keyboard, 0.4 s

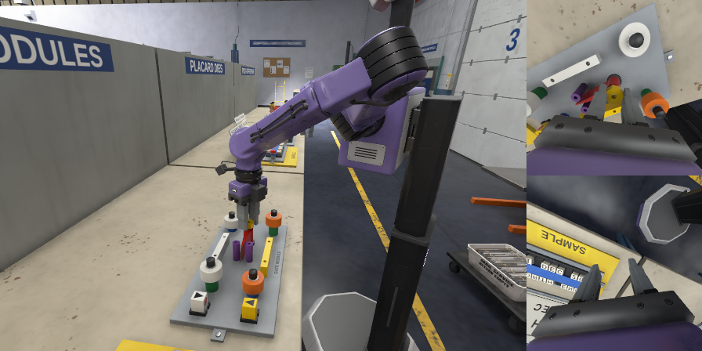R 225 274 1352, 0 100 0, 46 0 -89, 50. L -33 367 626, 0 100 0, 68 0 73, 29. Base. Camera 1307, 1 35 94, 100 -2 0

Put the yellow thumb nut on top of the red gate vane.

L> e45 x29
